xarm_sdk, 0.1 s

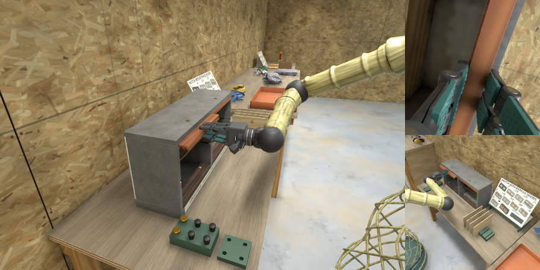R 817 -110 295, 98 -22 0, 0 0 100, 22. Base. Camera 700 654 632, 15 -90 -42, -99 -16 -1
arm.set_servo_cartesian([817.3, -110.1, 294.8, 90.2, 0.1, 77.4])
arm.set_gripper_position(164)
base.move(0.0, 0.0, 0.0)

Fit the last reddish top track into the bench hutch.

arm.set_servo_cartesian([828.1, -111.3, 294.5, 90.2, 0.2, 77.3])
arm.set_gripper_position(2)
